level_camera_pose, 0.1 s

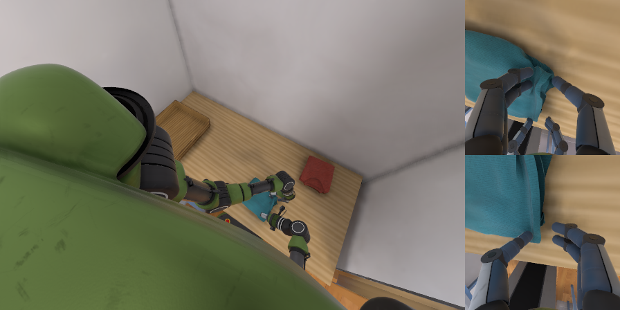R 198 954 81, -12 98 17, 86 19 -47, 30, tips 0 -24 145, 12 23 146, -12 23 147. L 260 953 200, -20 98 2, 86 18 -48, 30, tips 0 24 145, 12 -23 147, -12 -23 147. Base. Camera 991, 0 89 45, 100 0 0
R550738270488598517586519453030t500500500i500500500m500500500 L565738300480598502586518452030t500500500i500500500m500500500 B500500500

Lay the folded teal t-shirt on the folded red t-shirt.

R551737269492599514587514453030 L568737298484599499587513452030
